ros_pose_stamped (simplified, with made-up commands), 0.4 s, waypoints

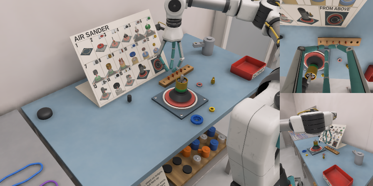R 560 -230 80, -1 0 -100, -43 -90 0, 16, tips 0 -14 200, 12 7 200, -13 7 200. Base. Camera -90 494 705, 60 -51 -62, -65 -76 -1
pose: {position: {x: 0.5605, y: -0.2298, z: 0.0803}, orientation: {x: 0.975, y: -0.222, z: -0.005, w: 0.000}}
gripper: {position: 0.0160}
thumb: {thumb_x: 0.0000, thumb_y: -0.0142, thumb_z: 0.1996}
index: {index_x: 0.0124, index_y: 0.0073, index_z: 0.1996}
middle: {middle_x: -0.0127, middle_y: 0.0073, middle_z: 0.1999}
base: {forward: 0.0000, left: 0.0000, turn_left: 0.000}

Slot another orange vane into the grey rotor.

pose: {position: {x: 0.5665, y: -0.2316, z: 0.0397}, orientation: {x: 0.974, y: -0.228, z: 0.000, w: -0.002}}
gripper: {position: 0.0157}
thumb: {thumb_x: 0.0000, thumb_y: -0.0128, thumb_z: 0.1996}
index: {index_x: 0.0110, index_y: 0.0063, index_z: 0.1996}
middle: {middle_x: -0.0112, middle_y: 0.0063, middle_z: 0.1999}
base: {forward: 0.0001, left: 0.0000, turn_left: 0.000}
